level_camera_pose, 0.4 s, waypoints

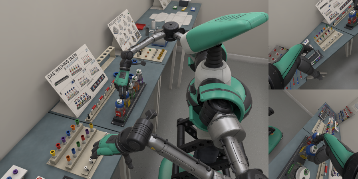R -66 780 957, 0 100 0, -29 0 -96, 41, tips 15 19 124, 24 74 125, 7 75 125, -10 42 56, -22 42 51. L -73 609 415, 1 100 0, 86 -1 -50, 96, tips 15 12 123, 21 -106 124, 4 -106 125, -13 -107 122, -28 -104 102. Base. Camera 908, -1 62 79, 100 2 0
R484695489500600500471500404041t500500500i500500500m500500500r500500500l500500500 L482652354501600500586499450096t500500500i500500500m500500500r500500500l500500500 B500500500

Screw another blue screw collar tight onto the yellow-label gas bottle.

R483695489501600499418501442026t503531491i498483496m500484495r500499501
